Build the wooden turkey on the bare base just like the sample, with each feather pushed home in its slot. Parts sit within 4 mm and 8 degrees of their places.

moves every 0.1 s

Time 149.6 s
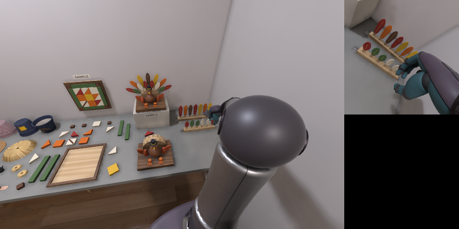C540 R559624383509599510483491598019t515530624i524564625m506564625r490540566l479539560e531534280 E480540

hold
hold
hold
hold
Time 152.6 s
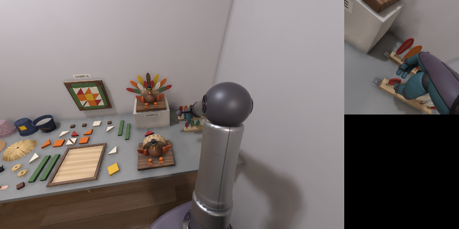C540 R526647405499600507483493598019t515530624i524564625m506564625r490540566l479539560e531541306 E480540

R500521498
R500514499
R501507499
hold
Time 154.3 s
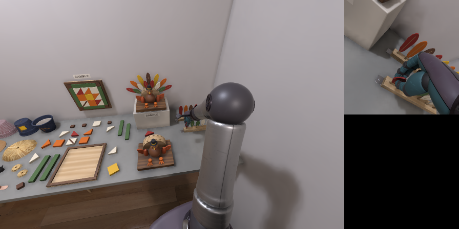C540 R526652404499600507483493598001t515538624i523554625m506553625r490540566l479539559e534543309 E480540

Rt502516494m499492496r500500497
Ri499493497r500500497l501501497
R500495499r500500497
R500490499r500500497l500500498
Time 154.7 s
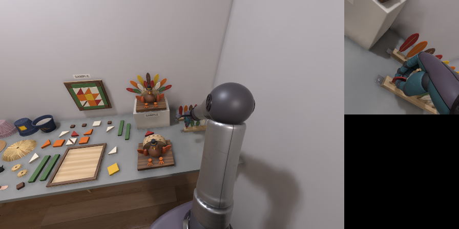C540 R526652404499600507483493598000t515539624i524553625m506553625r490540562l479540555e534543308 E480540

R500485499m500492496r500500497l500500498
R500482499
R501479499t501515495r500501497l500501498
R500479499
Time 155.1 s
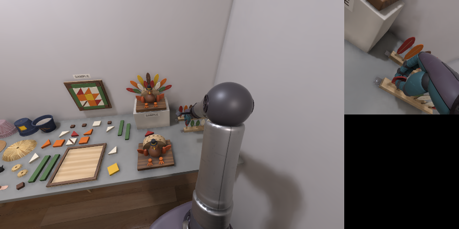C540 R526646404499600507483493598000t515539624i524553625m507553625r491540558l479540553e531541306 E480540

R501484499
Rr499501499l500501499
R501497499500499500500
hold
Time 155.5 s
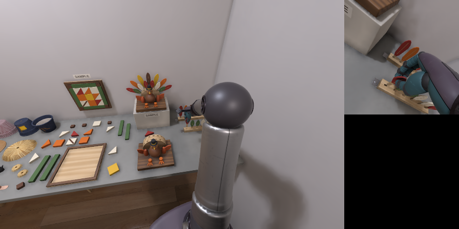C540 R526643404499600507483493598000t515539624i524554625m507553625r490541557l478541552e530540304 E480540

Rr500501499
hold
hold
R489496498
R477492496500500499500
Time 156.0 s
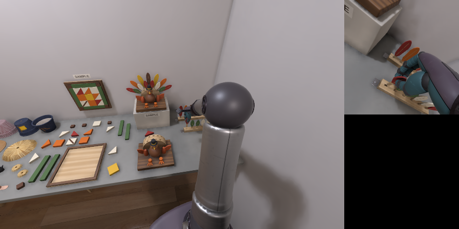C540 R526643404499600507483493598000t515539624i524554625m507553625r490542556l478541551e530540304 E480540

R459486493500500497500
R446482491500500495500
R437479488500500495500
R434479484500501494500
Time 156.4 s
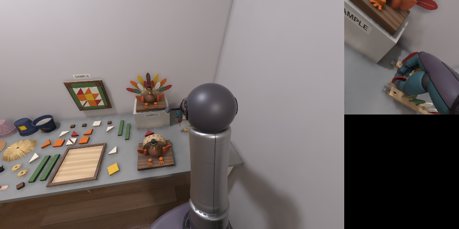C540 R511638402503600506482494598000t515539624i524554625m507553625r490542556l478541551e518539299 E480540

R435478477500501494500
R437478469500500494500e456498460
R441479460500500494500e466498454
R445480452500500495500e476497450
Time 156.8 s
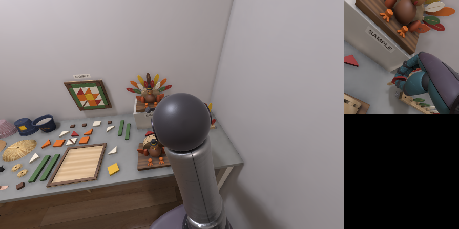C540 R489631391510599506482496598000t515539624i524554625m507553625r490542556l478541551e502537285 E480540

R449482447500500495500
R452483444500500495500
R454484444500500494500
R457486445500500494500
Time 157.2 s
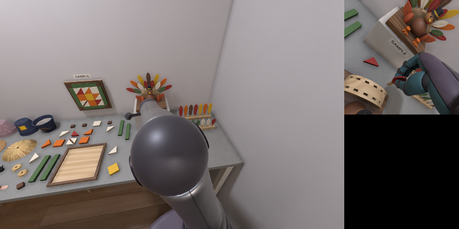C540 R474625374516599506482496598000t515539624i524554625m507553625r490542556l478541551e499536269 E480540

R467495457
R480506471
R492511485499500499500
hold
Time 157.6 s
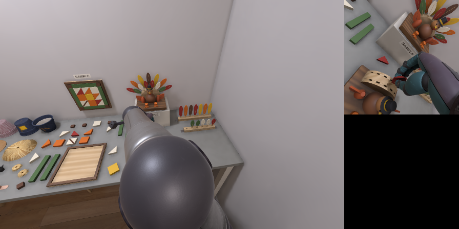C540 R466625363519598506482497598000t515539624i524554625m507553625r490542556l478541551e498536262 E480540

hold
hold
hold
R502501499
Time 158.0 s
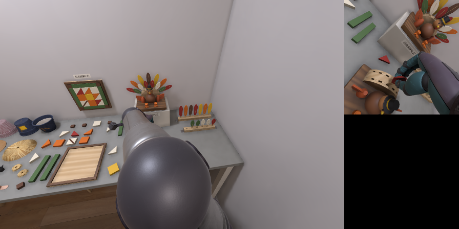C540 R465626363520598506482498598000t515539624i524554625m507553625r490542556l478541551e498536261 E480540

R503502499
R504503499
R504504501
R504505502
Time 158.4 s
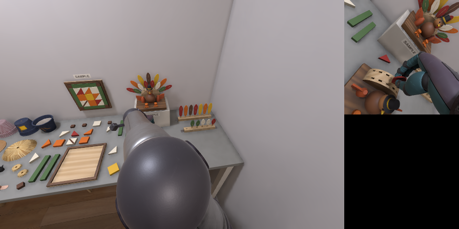C540 R466627363520598506482498598000t515539624i524554625m507553625r490542556l478541551e498537262 E480540

R504506502
R504508501
R503509500
R503509499
